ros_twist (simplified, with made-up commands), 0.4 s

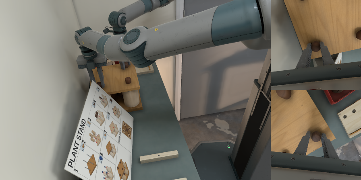R 571 -292 175, 0 0 -100, -56 -83 0, 38. L 697 -125 175, 0 0 -100, -100 -3 0, 28. Base. Camera 434 669 768, 8 -77 -63, -99 -1 -12

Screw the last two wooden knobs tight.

right_twist: {linear: {x: 0.001, y: 0.000, z: 0.000}, angular: {x: 0.01, y: 0.00, z: 2.08}}
right_gripper: {position: 0.038}
left_twist: {linear: {x: 0.000, y: 0.001, z: 0.001}, angular: {x: 0.00, y: 0.00, z: 2.08}}
left_gripper: {position: 0.038}
cmd_vel: {linear: {x: 0.000, y: 0.000}, angular: {z: 0.000}}
